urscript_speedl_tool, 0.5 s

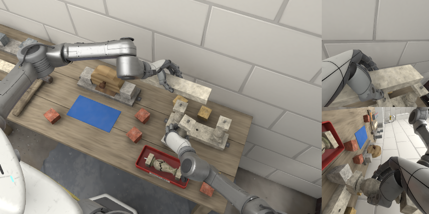R 90 1049 446, 31 66 68, -85 -12 51, 42, tips 13 16 134, 25 75 136, 7 73 135, -11 68 131. L 70 909 612, 60 76 -26, -40 0 -92, 52, tips 12 -12 134, 25 -81 135, 7 -81 136, -12 -81 131. Base. Camera 1243, 1 88 48, 100 -1 0

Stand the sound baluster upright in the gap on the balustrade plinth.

speedl(in_tool([-0.052, -0.087, 0.130, -0.04, -0.22, -0.32]), a=5) # right
rq_move(190) # right
set_thumb([0.000, 0.000, 0.000]) # right
set_index([0.000, 0.000, 0.000]) # right
set_middle([0.000, 0.000, 0.000]) # right
set_ring([0.000, 0.000, 0.000]) # right
speedl(in_tool([0.000, -0.001, 0.000, 0.00, 0.00, 0.00]), a=5) # left
rq_move(164) # left
set_thumb([0.000, 0.000, 0.000]) # left
set_index([0.000, 0.000, 0.000]) # left
set_middle([0.000, 0.000, 0.000]) # left
set_ring([0.000, 0.000, 0.000]) # left
set_base([0.000, 0.000, 0.000])
